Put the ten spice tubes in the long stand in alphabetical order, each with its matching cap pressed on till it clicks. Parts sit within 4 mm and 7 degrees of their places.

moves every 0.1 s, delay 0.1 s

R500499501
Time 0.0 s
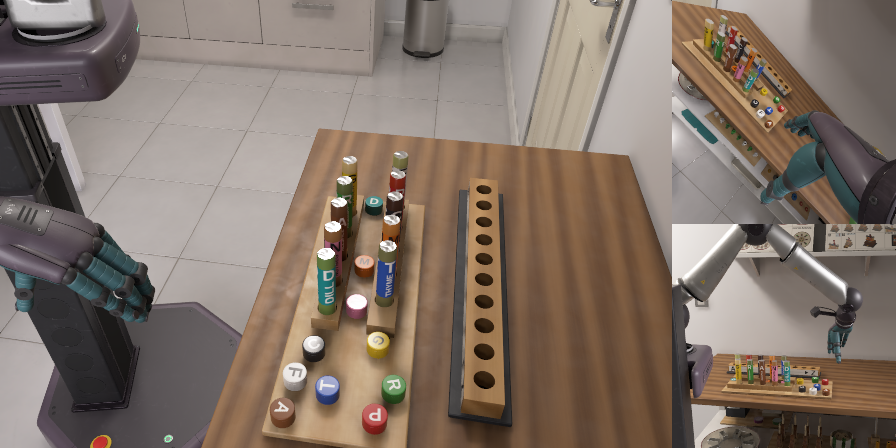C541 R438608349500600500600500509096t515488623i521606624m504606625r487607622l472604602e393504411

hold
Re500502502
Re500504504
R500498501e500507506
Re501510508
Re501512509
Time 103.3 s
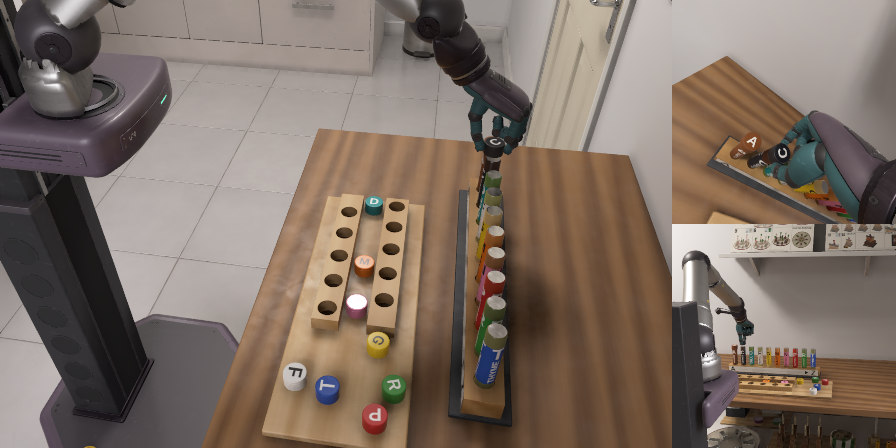C541 R564628447500600499598500481016t515524624i515567626m506544569r490541561l478540555e464530472

hold
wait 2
R498499498
R498499497
hold
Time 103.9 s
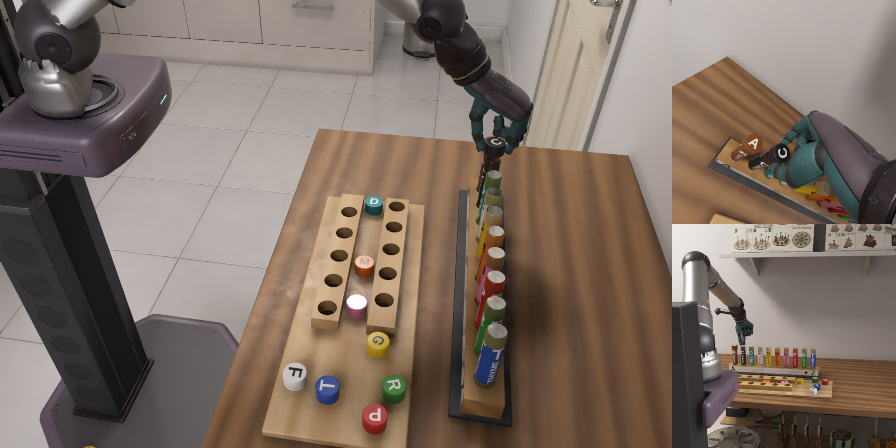C541 R564628448500600499598500481016t515524624i515567626m506544569r490541561l478540555e464530472

hold
R499499499
Rt499505499r500501499
hold
hold
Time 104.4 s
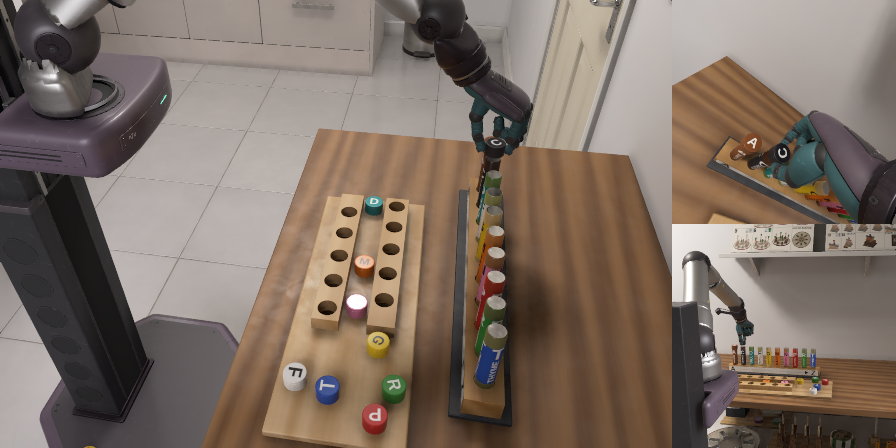C541 R564628447500600499598500481016t515524624i515567626m506544569r490541561l478540555e464530471

R499503499
R499506499
R499510499
R499511499
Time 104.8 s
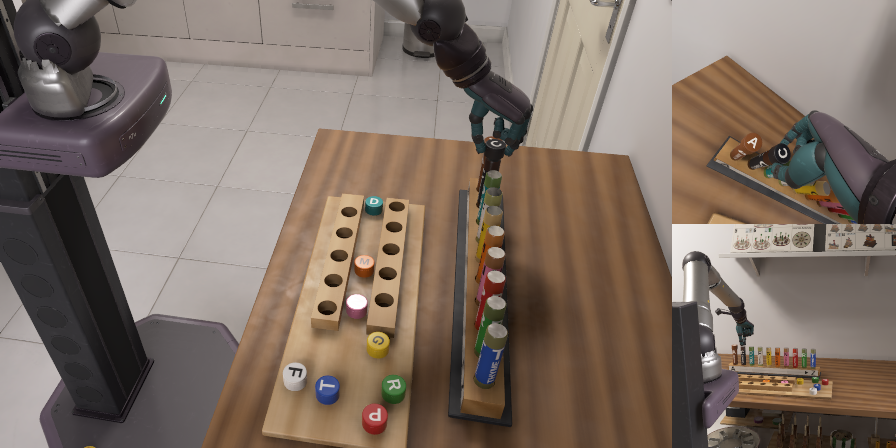C541 R564629447500600499598500481016t514524624i515567626m506544569r490542561l478540555e465530471

R499512499
R499512499
hold
hold
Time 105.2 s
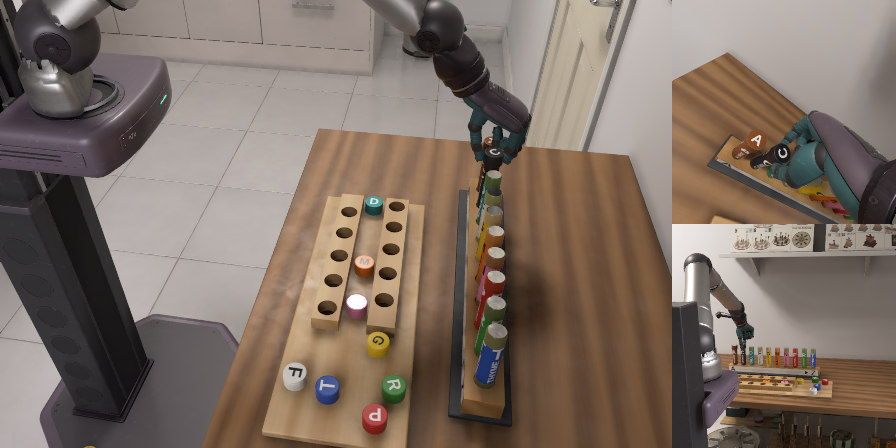C541 R565633447500600499598500481016t514524624i515567626m506544569r490542561l478540555e466532471

R499500499501500500500
hold
hold
hold
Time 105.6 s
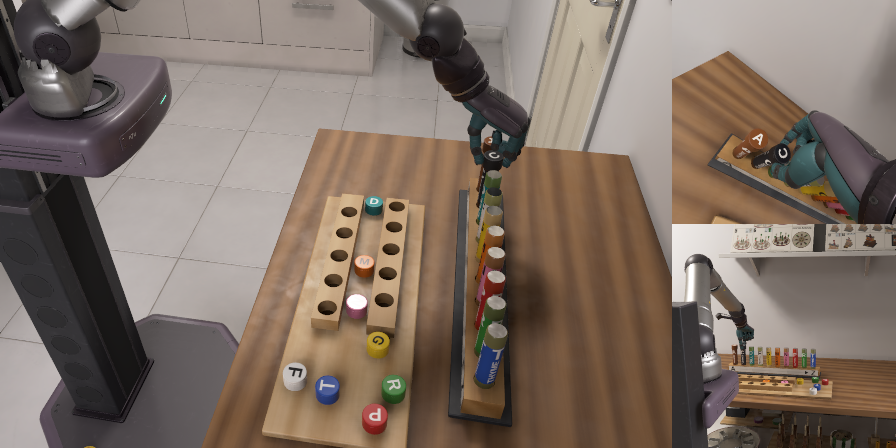C541 R565634447500600500598500481016t514524624i515567626m506544569r490542561l478540555e467532470

R499498499t501502500i501497500
R499497499t500501500i500500501
R499495499t500498500i500502500
R499493499t500496500i500504499
R500487499t500491500i500510499m500500502r500500501l500500501e498499506
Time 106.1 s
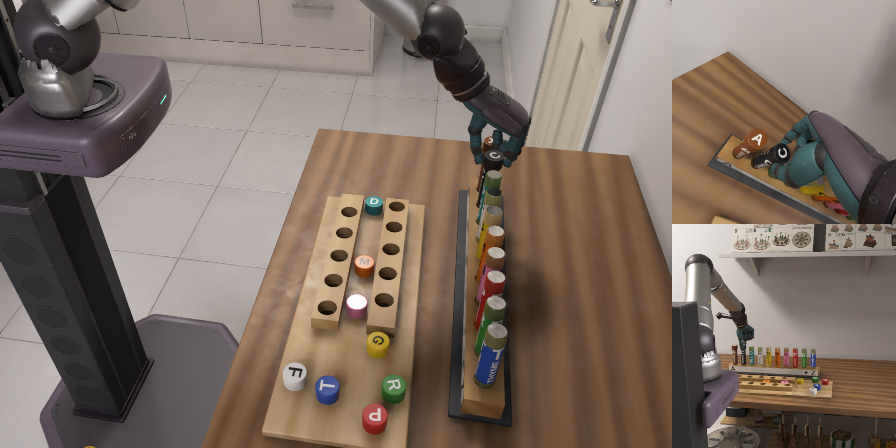C541 R565633447500600500598500481017t514524624i515568627m506544569r490542561l478540555e466532470

R504483498t501494500i500508499r500500502l500499502
R514484495t501497500i500505500m500500502l501499503
R522490493m500500504r500500502
R520498493r500500502
